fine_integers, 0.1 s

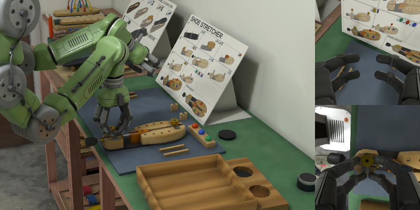R 384 -44 67, 0 0 -100, 99 13 0, 25, tips 18 -21 146, 18 20 146, -18 9 143, -18 -9 143. L 609 207 138, 61 26 -74, 40 -92 0, 28, tips 18 22 130, 18 -21 130, -18 -22 131, -18 22 131. Base. Camera -99 -1367 816, 39 82 -43, 91 -42 2
38406,-4367,6706,-20739,-23575,-1,2513,1808,-2104,14641,1842,2009,14614,-1842,877,14292,-1842,-909,14281,60928,20725,13824,-27497,-5704,-10534,2751,1840,2202,13026,1842,-2149,13028,-1842,-2194,13069,-1842,2190,13066,0,0,0

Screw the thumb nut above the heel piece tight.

39127,-4041,6750,-15020,-27563,15,3257,1808,-2604,14641,1842,2609,14614,-1842,1777,14392,-1842,-1809,14381,60917,20708,13832,-27498,-5704,-10532,2762,1840,2196,13026,1842,-2173,13039,-1842,-2220,13080,-1842,2151,13075,-2,-6,1
